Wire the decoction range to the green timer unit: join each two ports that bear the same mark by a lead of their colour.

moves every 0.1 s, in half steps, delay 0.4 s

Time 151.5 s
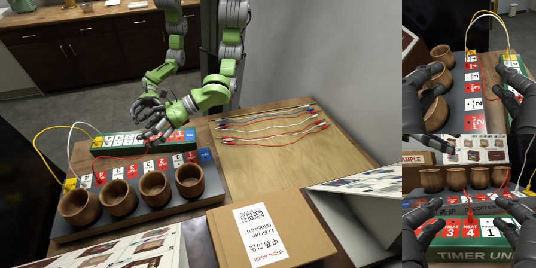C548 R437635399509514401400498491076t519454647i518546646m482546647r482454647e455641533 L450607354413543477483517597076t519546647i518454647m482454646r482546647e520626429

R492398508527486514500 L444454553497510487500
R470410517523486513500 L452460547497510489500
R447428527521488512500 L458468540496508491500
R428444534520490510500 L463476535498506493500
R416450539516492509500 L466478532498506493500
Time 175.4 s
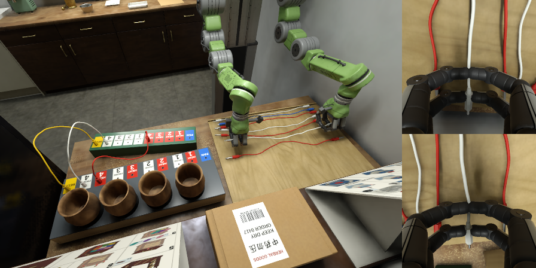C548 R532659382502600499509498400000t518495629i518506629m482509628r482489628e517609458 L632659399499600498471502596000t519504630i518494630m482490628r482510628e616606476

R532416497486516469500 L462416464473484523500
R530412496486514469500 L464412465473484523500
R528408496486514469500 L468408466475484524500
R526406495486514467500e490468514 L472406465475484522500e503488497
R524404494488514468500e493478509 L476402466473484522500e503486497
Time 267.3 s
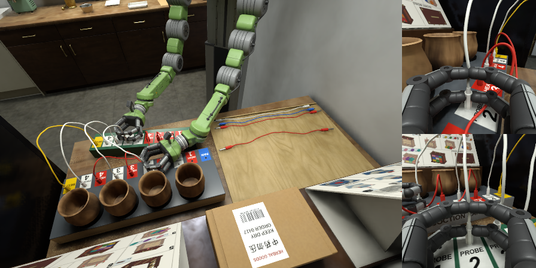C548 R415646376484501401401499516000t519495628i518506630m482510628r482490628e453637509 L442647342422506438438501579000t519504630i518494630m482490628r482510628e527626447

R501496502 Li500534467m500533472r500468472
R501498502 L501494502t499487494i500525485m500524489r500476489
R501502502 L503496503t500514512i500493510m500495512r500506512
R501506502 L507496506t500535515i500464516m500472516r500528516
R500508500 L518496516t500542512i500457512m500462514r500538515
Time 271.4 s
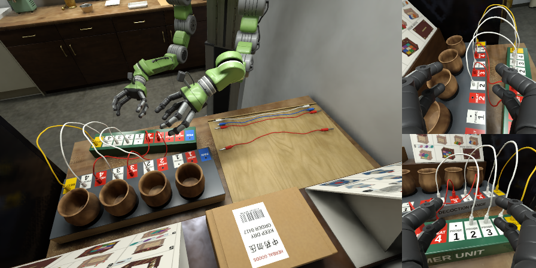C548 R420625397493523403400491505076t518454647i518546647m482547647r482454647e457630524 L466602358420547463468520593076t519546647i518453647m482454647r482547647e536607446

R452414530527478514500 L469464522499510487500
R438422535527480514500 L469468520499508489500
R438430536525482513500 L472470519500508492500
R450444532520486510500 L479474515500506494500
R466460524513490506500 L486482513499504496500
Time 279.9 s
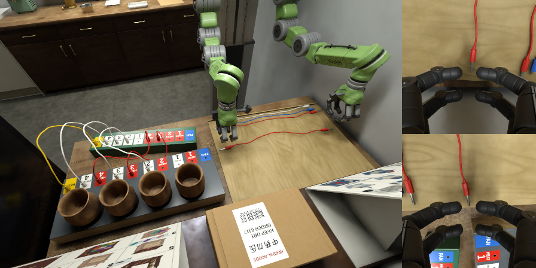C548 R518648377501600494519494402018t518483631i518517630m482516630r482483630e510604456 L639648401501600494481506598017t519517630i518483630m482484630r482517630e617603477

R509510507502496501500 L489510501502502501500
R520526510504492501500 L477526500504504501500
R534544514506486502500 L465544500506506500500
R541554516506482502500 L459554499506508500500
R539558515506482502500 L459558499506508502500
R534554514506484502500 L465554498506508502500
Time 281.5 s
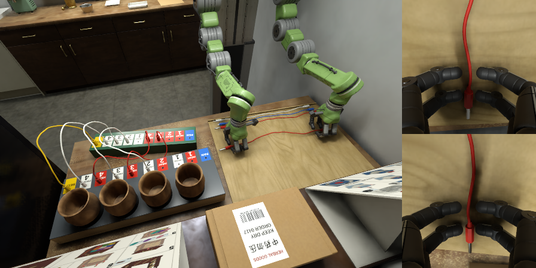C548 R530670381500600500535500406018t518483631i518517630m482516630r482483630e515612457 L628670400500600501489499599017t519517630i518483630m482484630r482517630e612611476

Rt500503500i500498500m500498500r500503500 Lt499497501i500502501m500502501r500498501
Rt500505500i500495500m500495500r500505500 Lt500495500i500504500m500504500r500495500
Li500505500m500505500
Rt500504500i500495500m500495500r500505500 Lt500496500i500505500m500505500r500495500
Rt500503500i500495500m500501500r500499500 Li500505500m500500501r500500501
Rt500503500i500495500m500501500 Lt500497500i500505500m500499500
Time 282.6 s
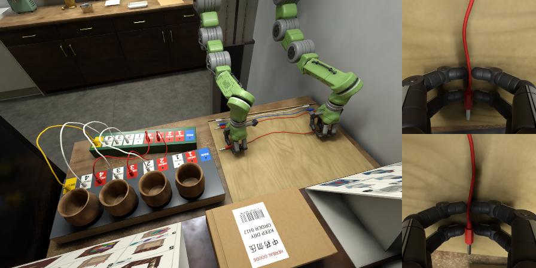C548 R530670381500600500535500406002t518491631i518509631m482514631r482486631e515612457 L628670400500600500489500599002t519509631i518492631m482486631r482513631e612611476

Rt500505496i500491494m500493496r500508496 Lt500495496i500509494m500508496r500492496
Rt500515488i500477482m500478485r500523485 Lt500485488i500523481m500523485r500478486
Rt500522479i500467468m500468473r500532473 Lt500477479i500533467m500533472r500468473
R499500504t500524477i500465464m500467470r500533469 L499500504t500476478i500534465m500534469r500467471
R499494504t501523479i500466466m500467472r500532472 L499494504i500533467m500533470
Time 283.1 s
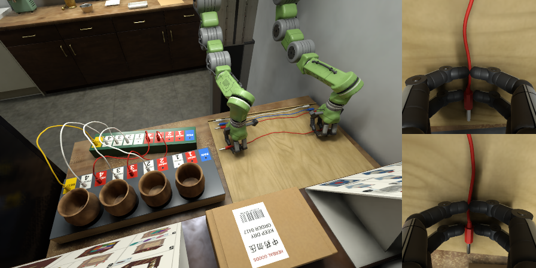C548 R530670381500600500535500406000t518493632i518508632m482513630r482487630e515612456 L628670400500600500489500599000t519508632i518493632m482486630r482513630e613611476

R499486504 L499486504t500478481i500532468m500533471r500468473
R499472502t501522482i500468469 L499470502
R499458504 L499458502t499478481e501488496
R505444505499502498500t499522481 L496444499498500501500e503486490
R512438510498504493500e501486498 L489438495496498505500e503478490
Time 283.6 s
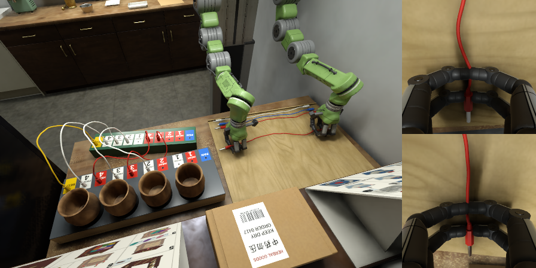C548 R530669381500600500535500406000t519495629i518504629m482511628r482489628e515611457 L628670400500600501489499599000t519505629i518496629m482489629r482510628e612611476

R527436516496510486500e500490508 L477434487492492512500e503484490
R537436523493518479500 L464436480489488518500
R547434526491522474500 L456434471484486520500
R551432527491522473500 L453432468483484522500
R551430527491522473500 L453428468483482524500t501478481
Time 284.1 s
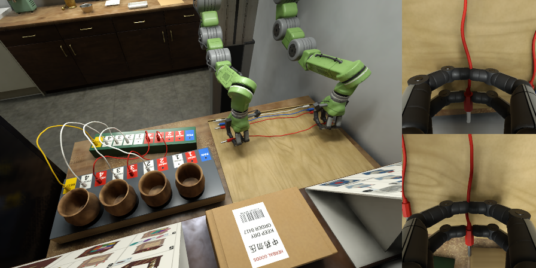C548 R533656382505600498532497405000t519495629i518505629m482511628r482489628e515608458 L625656398496600497486502599000t518505629i518495629m482489629r482510628e613607475

R549428524490522470500 L455426467481484524500
R548424522490522470500 L460424466481484524500
R544420521490524470500i500467468 L460422464481484524500
R540418520491524473500e498498514 L462418464483484524500e502466494
R536416519491522473500e501504504 L464416465481484524500e502466494
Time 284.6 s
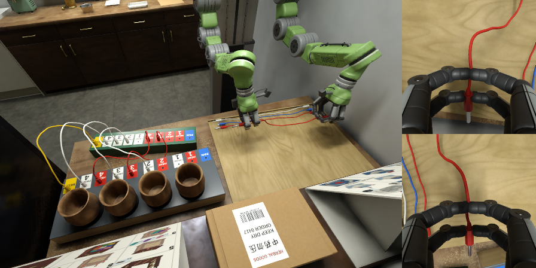C548 R546638388527595486510483402000t519495629i518505629m482511628r482489628e514607468 L613638389479596481471513595000t519505629i518496629m482489629r482510628e612601474

R532414517489522472500 L469412464481484524500e502472494
R531412517489522472500 L470412465481484524500
R529408516489522472500e498480522 L472406465481484524500e502488494
R525406515489522472500e498486514 L476406468481484524500e501478488
R520406516489522472500e500488515 L480404469483484522500e502486494
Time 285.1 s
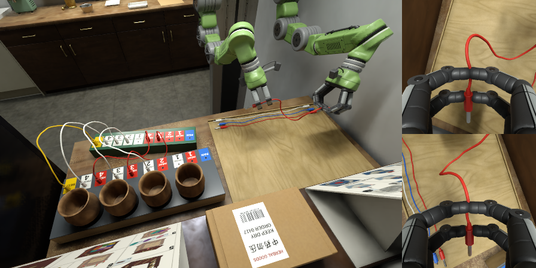C548 R557616392545584470484474405000t519495629i518505629m482511628r482489628e514607473 L604617378464585461454520586000t519505629i518495629m482489629r482510628e613594473

R517410515489522472500e500496506 L481410470483484522500e501474488
R511426511491516479500e502490507 L486426475486488519500e500484494
R506450508494512486500e502496499 L490448485490492512500e500486492
R505474505 L496472493494496507500e499494496
R501490502 Le501498498
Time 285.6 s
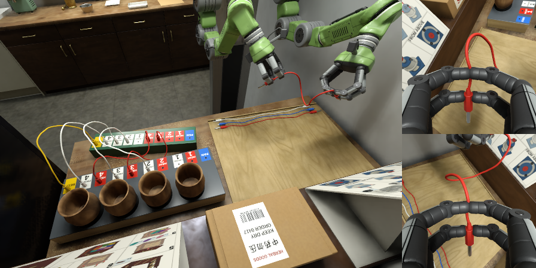C548 R564591395556567452458473413000t519495629i518505629m482511628r482489628e514604478 L597592369455569443437521575000t519505629i518495629m482489629r482510628e613588470

R499496502501500498500
hold
hold
hold
B501500495
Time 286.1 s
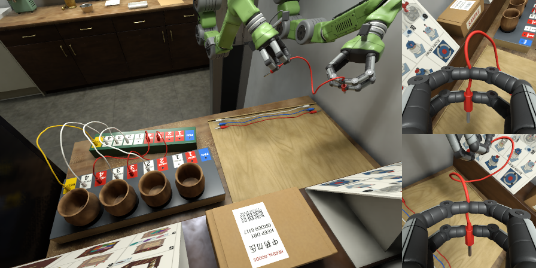C548 R565584396558562447451474417000t519495629i518505629m482511628r482489628e514603478 L596585366453563438433521572000t519505629i518495629m482489629r482510628e613586469

R499500502 B503498481
B506496463
B509495448
B510495443
B509495447
B507496461
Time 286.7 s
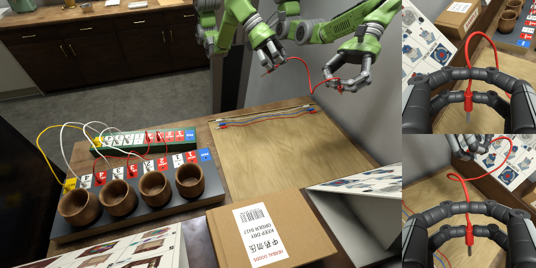C548 R557584394555562444447474419000t519495629i518505629m482511628r482489628e510603479 L587585363450563441437521575000t519505629i518495629m482489629r482510628e609586465

B504498479
B502499486
B504499477
B507498458
B510497445
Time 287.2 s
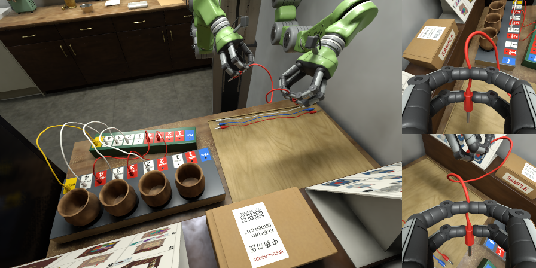C548 R530585390546562436435475429000t519495629i518505629m482511628r482489628e499603482 L554585354442564450450521584000t519505629i518495629m482489629r482510628e594586452

B511496442
B510497449
B507498464
B503499482
B502499486
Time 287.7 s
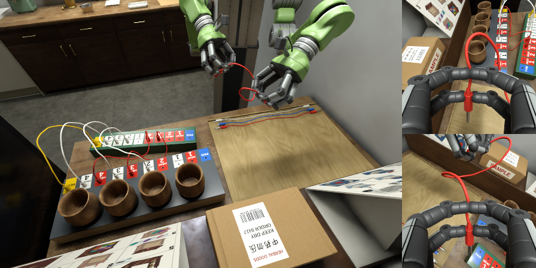C548 R508585390535562430425474439000t519495629i518505629m482511628r482489628e490603485 L527585351434563459463521591000t519505629i518495629m482489629r482510628e579586442

R510496507499500502500 B505500474
B509500455
L491504495 B511499444
B511498443
B510499452
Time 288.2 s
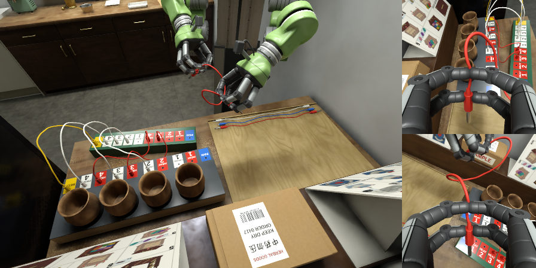C548 R493584394528562427420474447000t519495629i518505629m482511628r482489628e484603489 L508584353430563465472521594000t519505629i518495629m482489629r482510628e568586437

B507500468
R510492509
hold
hold
hold
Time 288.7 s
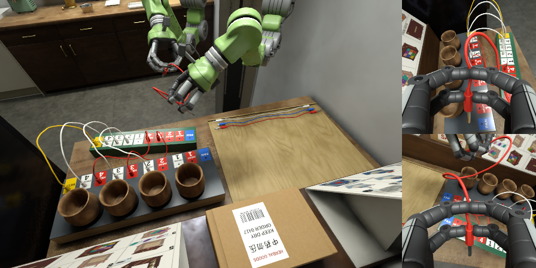C548 R465585398515562423411475462000t519495629i518505629m482511628r482489628e475603495 L473586356426564478489521597000t519505629i518495629m482489629r482510628e549586429

hold
hold
hold
hold
hold
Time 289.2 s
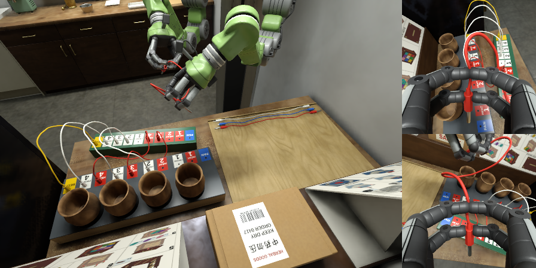C548 R467585399515562423411474462000t519495629i518505629m482511628r482489628e475603495 L474585356426563478489521597000t519505629i518495629m482489629r482510628e549586429

hold
hold
hold
hold
hold
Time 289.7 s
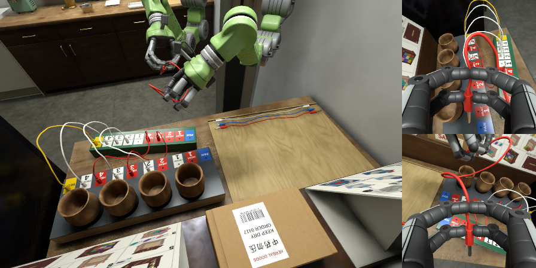C548 R467585399515562423411474462000t519495629i518505629m482511628r482489628e475603495 L474585356426563478489521597000t519505629i518495629m482489629r482510628e549586429

hold
R502506501496502499500 L501506504499498504500
R501518498493506496500 L501518502500496508500
R497534495488510492500 L501534502501492513500
R496548493484514489500 L501548502501488517500
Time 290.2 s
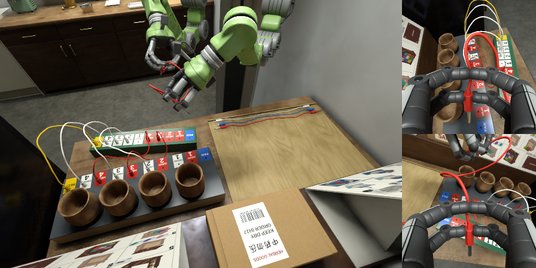C548 R466585399515562423411474462000t519495629i518505629m482511628r482489628e475603495 L474585356426563478489521597000t519505629i518495629m482489629r482510628e549586429

R494562490479518488500 L501562502500484523500
R494570490475522487500 L501568502501482527500
R492574492473524484500 L503574503500482529500
R493574494473524484500 L504574501500482529500
R496576499473522484500 L502576501501480527500
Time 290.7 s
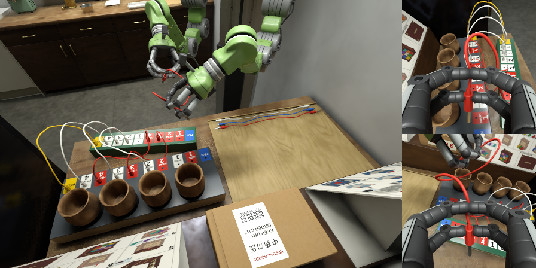C548 R465594396511552415406477474000t519495629i518505629m482511628r482489628e478615502 L474595356420554472479518596000t519505629i518495629m482489629r482510628e552599435

R498574501473522484500 L502576501501480527500
R497574503473524486500 L502574501500482529500
R498570501473522486500 L500570500500482529500
R495562495474518489500 L488562497499484525500
R492550483477514492500 L473550492498488522500
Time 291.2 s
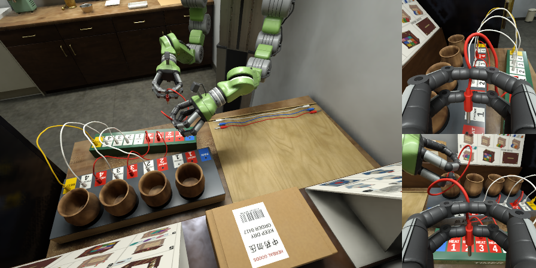C548 R463614395498531405401488498000t519495629i518505629m482511628r482489628e485630520 L474614356415533458459510591000t519505629i518495629m482489629r482510628e558618448

R492536469481510495500 L452536485495492517500
R492524456482506497500 L436524482494496515500
R492514454487502501500 L433514481495498511500
R493508459491500502500 L438508485495498509500
R496502470493500502500 L453500489494500507500
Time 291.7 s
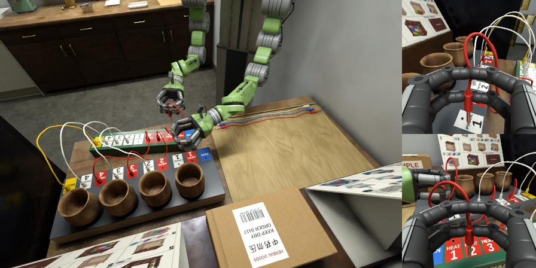C548 R462628391486511402401498514000t519495629i518505629m482511628r482489628e488636526 L469629353416515448447501585000t519505629i518495629m482489629r482510628e558627453

R499500483 L471498494
R500498494498500501500 L485496500
R502496499498500499500
hold
hold
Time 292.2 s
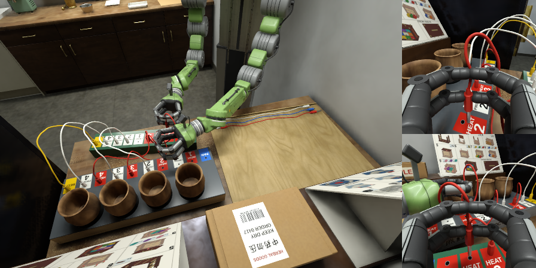C548 R460631381485503401401499515000t519495629i518505629m482511628r482489628e486637518 L454631349416506447447501585000t519505629i518495629m482489629r482510628e550625447

hold
hold
R499498502 L500498500
R499498502
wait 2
R499512496 L500508492
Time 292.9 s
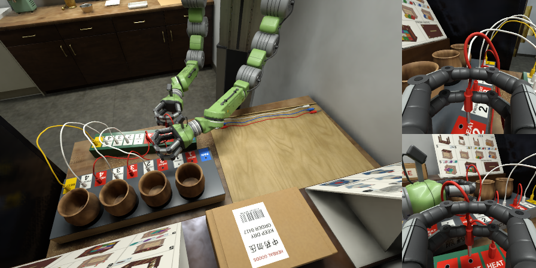C548 R460631381485503401401499515000t519495629i518505629m482511628r482489628e486637518 L454631349416506447447501585000t519505629i518495629m482489629r482510628e550625446

R499524489 L499520481
R497528487 L500526479
R498524491 L500526485
R501518498 L500518494
R501510502 L502508501
R501506502 L501506504
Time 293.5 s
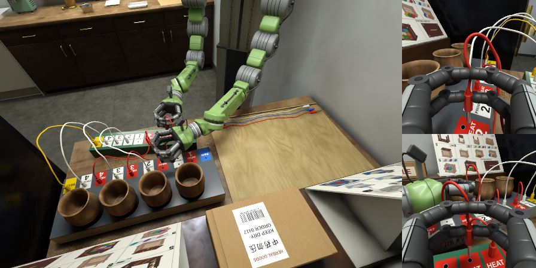C548 R459634379485503401401499515000t519495629i518505629m482511628r482489628e485638516 L453634346416506447447501585000t519505629i518495629m482489629r482510628e548624443

R501508502 L501508504
R501512502 L501510502
R502514501 L503514503
R500510500 L505510504501500498500
R500506500 L507508506503500497500
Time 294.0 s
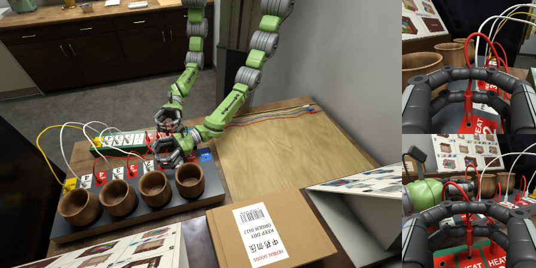C548 R459638378485503401401499515000t519495629i518505629m482511628r482489628e485638516 L453638344416506447447501585000t519505629i518495629m482489629r482510628e548624442

R501504502 L505504505
hold
hold
hold
R502510501 L501508502
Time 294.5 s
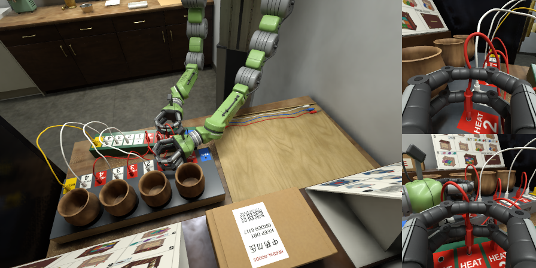C548 R459641378485503401401499515000t519495629i518505629m482511628r482489628e485639516 L454641345416508447447501585000t519505629i518495629m482489629r482510628e548625442

R502520501 L501518502
R501530502 L501526502501500498500
R499536502 L500534500
R501534498 L499532498
R501544498 L500540500503498497500m500533472
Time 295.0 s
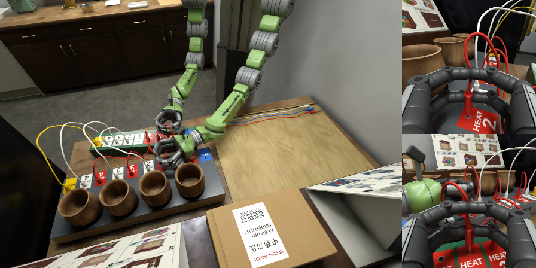C548 R459641378484502401401499516000t519495629i518505629m482511628r482489628e485640515 L454642345416508447447501585000t519505629i518495629m482489629r482510628e548625442

R501548496 L500544500
R499534496500500500500 L498536499502500501500
R501534498501500502500m500468474 L500532500499502502500
R501534498502500501500 L500532500499500504500
Ri500467467m500468473
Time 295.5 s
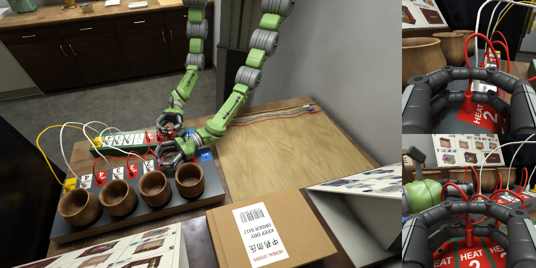C548 R459646379484501401401499516000t519495629i518505629m482510627r482489627e485642515 L454647345416508446446501584000t519505629i518495629m482489628r482510628e547624441

hold
hold
R501518496 L498514499
R501502496 L500500500
R501498496502500501500 L499496498
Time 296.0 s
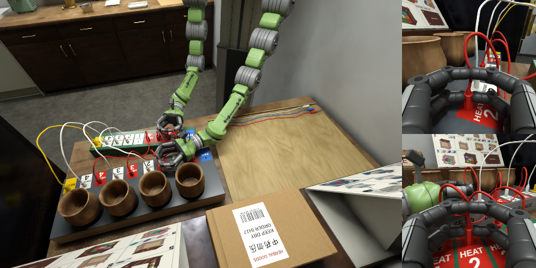C548 R459646379484499401401499516000t519495629i518505629m482510627r482489627e485643515 L454647345416504446446501584000t519505629i518495629m482489628r482510628e547624440

R501496498 L498494499
R501494498m500468474r500533474 L500492500
hold
hold
R501498498 L499494502t499478481i500532469m500532473r500468474
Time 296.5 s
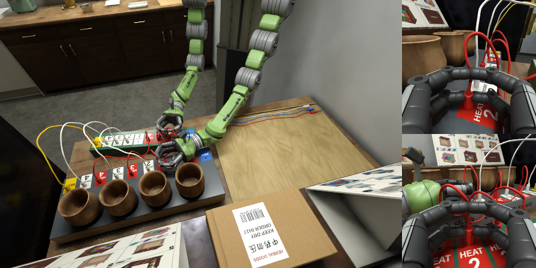C548 R459646379484501401401499516000t519495629i518505629m482510627r482489627e485642516 L454647345416506446446501584000t519505629i518495629m482489628r482511628e548626442

Lt499486492i500523486m500524489r500477490
R500502500 L499496502t500514513i500492511m500495512r500505512
R500506500 L501496502t500534517i500466516m500473516r500528517
L503496503t500542513i500454514m500463514r500537515
R502508501 L512494510t500541506i500466507r500531507
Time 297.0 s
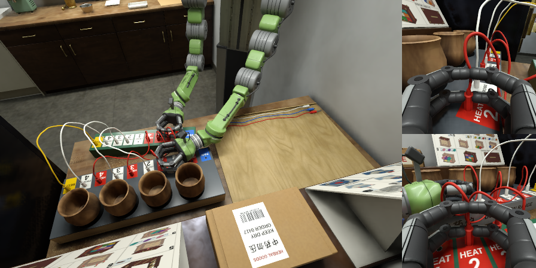C548 R459646379484501401401499516000t519495629i518505629m482510627r482489627e485642516 L454646345416506446446501584000t518505629i518495629m482489629r482511628e548626442

Rm500468473r500533473 L533502522t500515501i500485501m500486502r500514502
L554498530t500515500m500497500r500503500
L571498535503500497500t500504501
L579496537504502495500t500496500
L584492534505502495500t500490500i500510499m500510499r500491499
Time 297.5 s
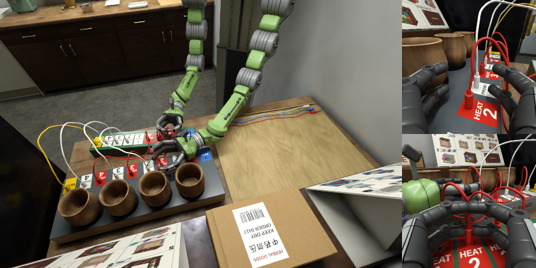C548 R459646379484500401401499516000t519495629i518505629m482510628r482489628e485642516 L457646347416506446446501584079t518550646i518455647m482455647r482546647e551629446

L585486530506500493500t500473498i500538491m500538492r500462492
L586476526507500491500t500459491i500554474m500554475r500445477
Rt499523479 L583470523505500491500t500469492i500536477m500536477r500462479
L568474517504500493500t500519502i500466509m500466508r500533507
L549482512504500495500t500531506i500452520r500539512
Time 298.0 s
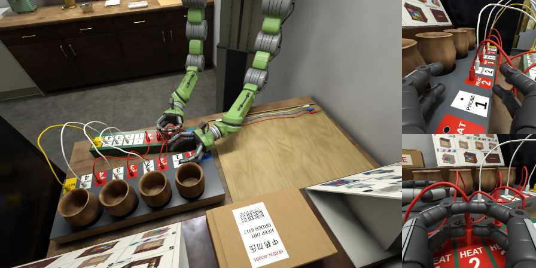C548 R459646379484500401401499516000t519495630i518505629m482510628r482489628e485643516 L477645355416511447447500584072t518548647i518460646m482460646r482541646e564636459

R500510500 L525490507r500536511
Lr500515502
L500498500
hold
hold
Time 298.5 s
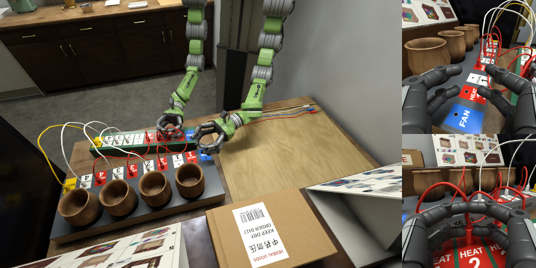C548 R459646379484500401401499516000t519495630i518505629m482510628r482489628e485643516 L494639360417518447446500584062t518542647i518463646m482462646r482537646e570636466

hold
L496500499
L496502499
hold
hold
hold
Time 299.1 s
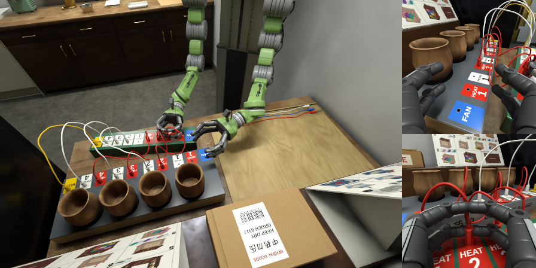C548 R459646379484500401401499516000t519495630i518505629m482510628r482489628e485643516 L495639360417518447446500584075t518546647i518454647m482455647r482545647e570636466

R502508501t500520484i500470474m500470479r500530479 L498490501501502496500
Rt500502504i500490500m500489503r500512503 L498480501500504494500
R502504501t500474515i500525515m500520517r500480517 L496466499498506491500
R501502498t499462514i500538514m500532516r500469516 L496456499499508487500
R503494503t499460509i500543511m500540511r500462511 L496448499500510485500
R503490518t500481502i500524503m500538505r500478503 L498446499500512485500
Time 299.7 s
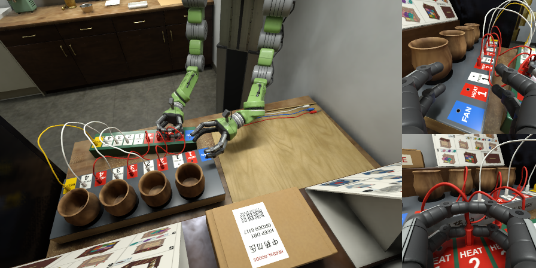C548 R459646379484500401401499516000t519494631i518505630m482511628r482489628e485643516 L494638360417520448447500585075t518546646i518454647m482455647r482545647e570636465

R506482537500500500500t500496500i500513501m500537502r500492500 L498440501500512484500
R506476560504500499500i500508499m500535499r500501499 L495432503499512483500
R507466577509498498500t500501500i500506500m500531497 L494426507499512481500
R512458582513498499500i500499500m500506499r500501500e517492573 L494422507498514479500
R514444568516496502500m500488500 L496428507499514481500e482460445
